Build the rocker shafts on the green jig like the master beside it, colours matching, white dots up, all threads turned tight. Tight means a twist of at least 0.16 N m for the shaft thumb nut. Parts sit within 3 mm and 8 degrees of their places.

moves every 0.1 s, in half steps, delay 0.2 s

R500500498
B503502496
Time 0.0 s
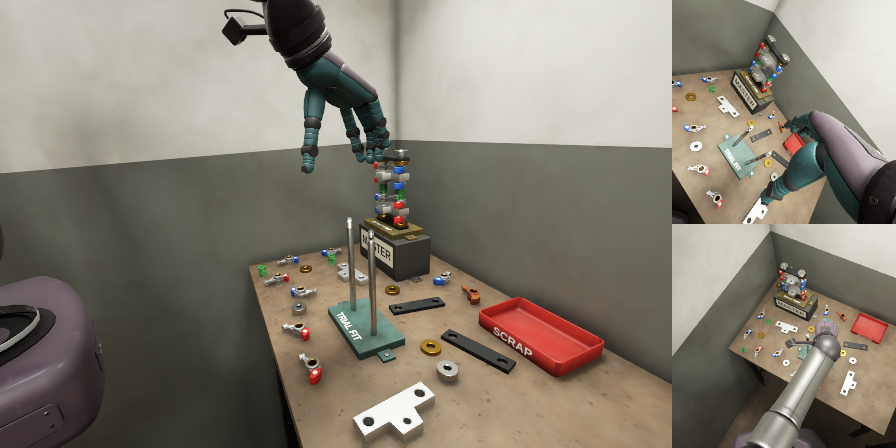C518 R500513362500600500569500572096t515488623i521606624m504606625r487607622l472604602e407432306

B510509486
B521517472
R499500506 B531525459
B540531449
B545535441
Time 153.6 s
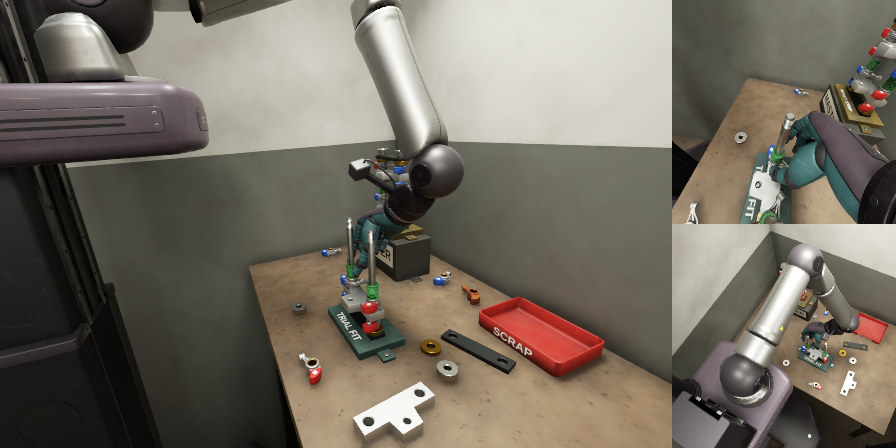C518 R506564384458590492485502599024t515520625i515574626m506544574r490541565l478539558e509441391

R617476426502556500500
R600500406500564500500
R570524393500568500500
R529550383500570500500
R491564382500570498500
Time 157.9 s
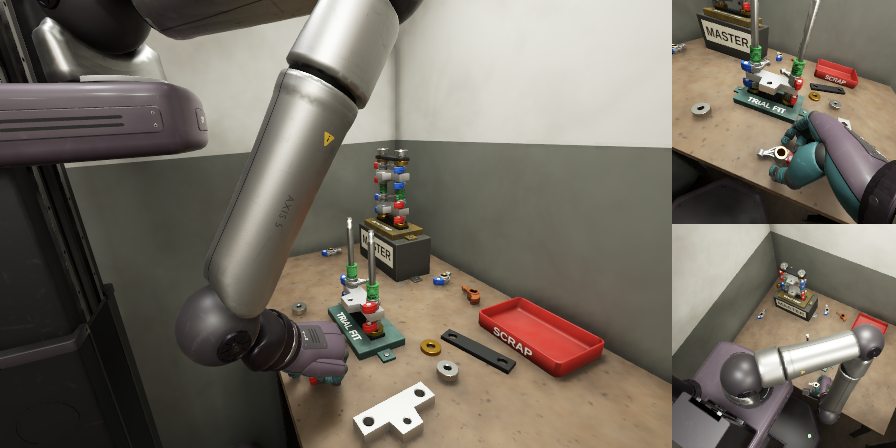C518 R486590347484591539592500538023t516520625i515574626m506543574r490541566l479539559e510469328

Rt500505499i500495499
Rt500509497i501492497m500500498r500500498l500500498
Rt501515495i502486495m500500497r500500497
R498496500t501517494i502484494l501500497
R498482500t502517494i503483494m500500497r500500497
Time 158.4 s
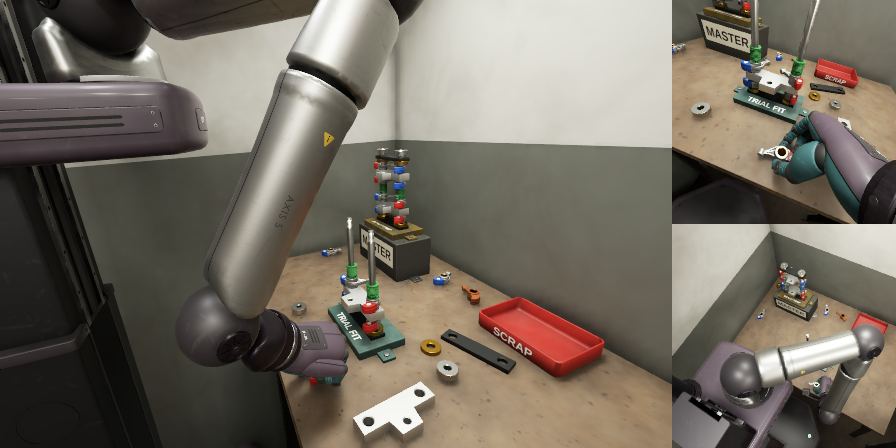C518 R486590347484591539592500538008t515530625i515564625m506544573r490541565l479539558e510469328

R502462500500502500500m500500497r500500497l501501497
R521440496500512500500m500500497
R545422490500524500500m500500497r500500497l500500498
R570408482500538498500m500500497l500500498
R587398477500548498500
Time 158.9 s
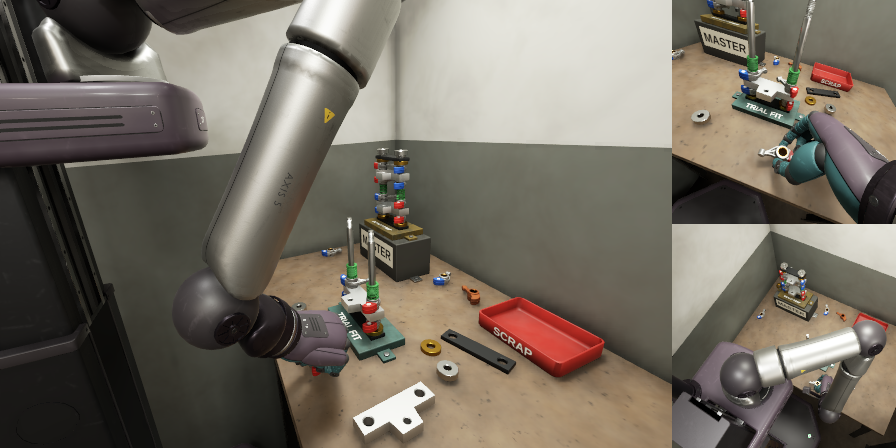C518 R488584347485591540594500535007t515532624i516563625m506544569r490541561l479540555e511465328

R598392475500554500500m500500497r500501497l500501498e488370522
R602390476500558500500e481364529
R599390483502562500500e475364538
R593392490500566498500m500501498r500501499l500501499
R582396496500570498500
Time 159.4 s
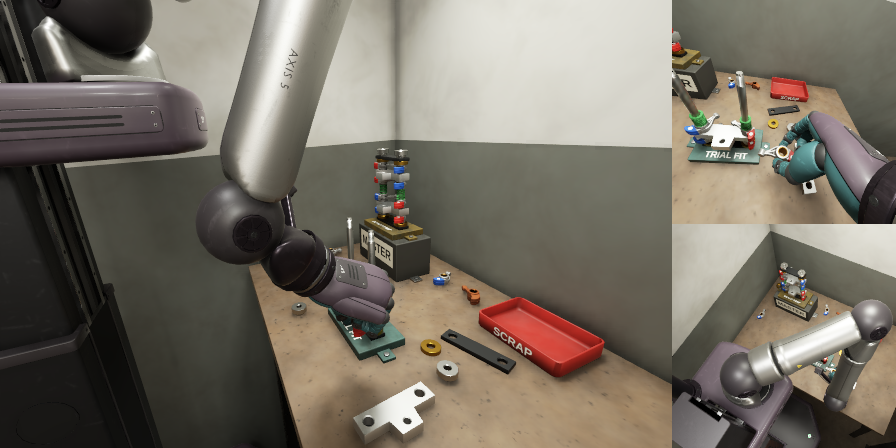C518 R509562342501591542600500497007t515532624i516563625m507544565r490541557l479540552e508435332

R568404506500570500500
R550414515500570500500r499501499
R537424523500568500500
R523434529500566500500
R513444531500562500500
